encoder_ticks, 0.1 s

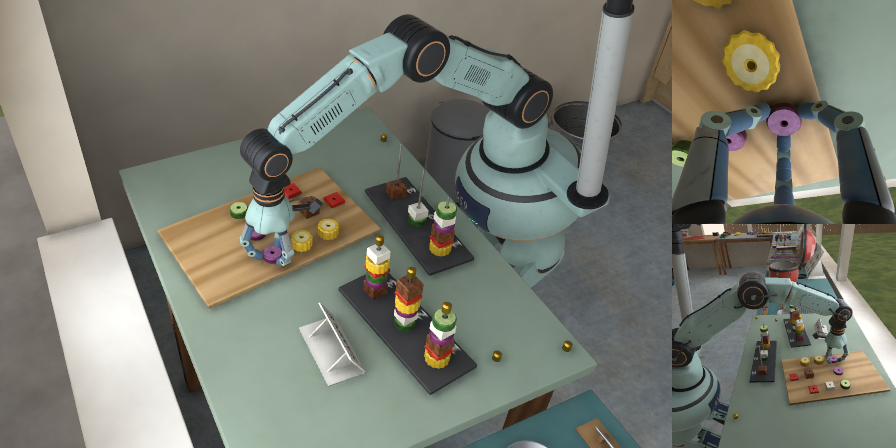R joints -8 40 65 -2 65 -36, 597 89 26, -1 0 -100, 71 70 0, 35, tips 0 -25 146, 22 13 146, -22 13 146. Torso joints 191. Base. Camera 927 1045 1054, -32 -65 -69, -90 43 2
1953,2508,2785,2030,2783,1641,35,0,-25,146,22,13,146,-22,13,146,191,0,0,2048

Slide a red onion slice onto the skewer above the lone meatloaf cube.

1952,2504,2785,2029,2788,1642,20,0,-17,143,10,6,141,-10,6,141,191,0,0,2048
